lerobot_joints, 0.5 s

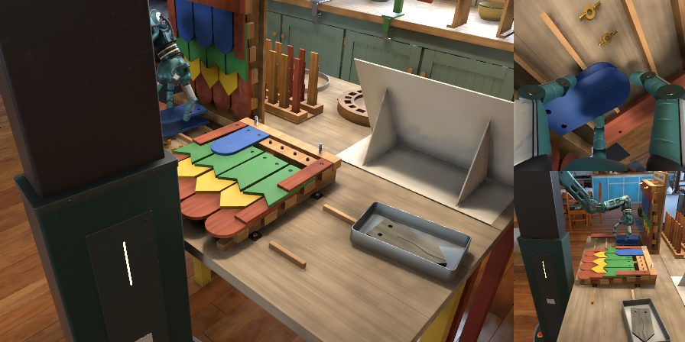R joints 50 33 63 -35 -106 -94, 325 -367 67, -1 17 -98, 83 55 9, 90, tips 0 -48 153, 51 30 153, -45 26 152. Torso joints 758. Base. Camera -787 204 633, 66 -53 -53, -62 -79 1
{"j1.pos": 50.2, "j2.pos": 33.1, "j3.pos": 63.4, "j4.pos": -35.5, "j5.pos": -105.6, "j6.pos": -94.4, "grip.pos": 61, "thumb_x.pos": 0.0, "thumb_y.pos": -48.0, "thumb_z.pos": 152.6, "index_x.pos": 51.4, "index_y.pos": 29.7, "index_z.pos": 152.5, "middle_x.pos": -45.3, "middle_y.pos": 26.1, "middle_z.pos": 152.3, "t1.pos": 758.4, "forward.pos": 0.0, "left.pos": 0.0, "turn_left.pos": 0.0}

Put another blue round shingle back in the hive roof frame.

{"j1.pos": 51.9, "j2.pos": 32.0, "j3.pos": 72.7, "j4.pos": -37.0, "j5.pos": -111.3, "j6.pos": -101.0, "grip.pos": 51, "thumb_x.pos": 0.0, "thumb_y.pos": -33.9, "thumb_z.pos": 150.4, "index_x.pos": 51.5, "index_y.pos": 30.2, "index_z.pos": 152.5, "middle_x.pos": -29.5, "middle_y.pos": 17.1, "middle_z.pos": 150.1, "t1.pos": 758.4, "forward.pos": 0.0, "left.pos": 0.0, "turn_left.pos": 0.0}
